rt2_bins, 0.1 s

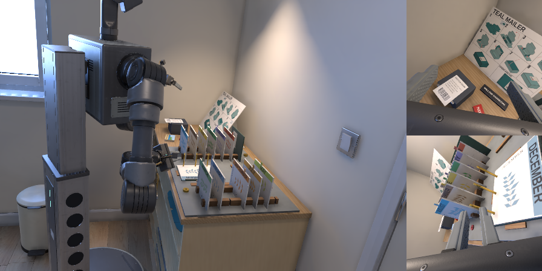R 327 -120 105, 93 29 -21, 3 -65 -76, 18. L 584 342 320, 85 20 -49, 24 -97 2, 110. Base. Camera -417 -1123 652, 62 71 -33, 77 -62 12

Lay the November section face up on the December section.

0 137 132 134 110 122 145 214 128 128 128 128 128 128 0 128 128 128
